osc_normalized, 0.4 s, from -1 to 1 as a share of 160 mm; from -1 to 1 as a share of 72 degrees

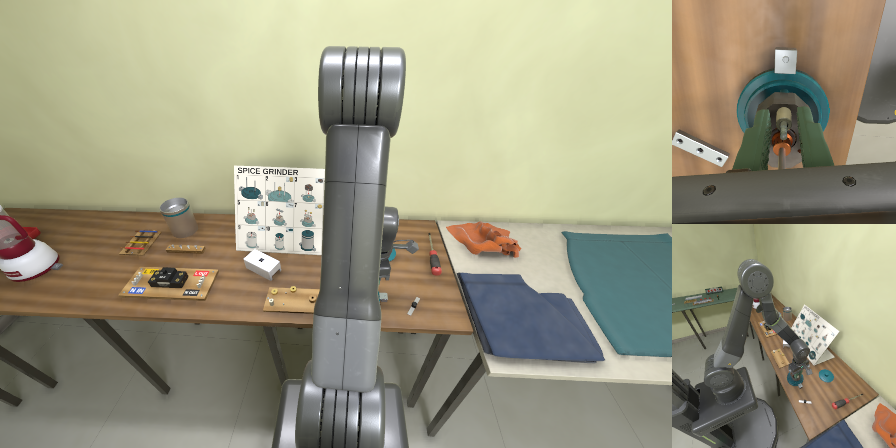R 439 -87 82, 0 1 -100, -99 -12 0, 22. Base. Camera -84 3 738, 76 3 -64, 4 -100 0

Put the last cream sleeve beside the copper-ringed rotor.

[0.000, -0.002, 0.034, 0.000, 0.000, 0.000, 0.51, 0.000, 0.000, 0.000]
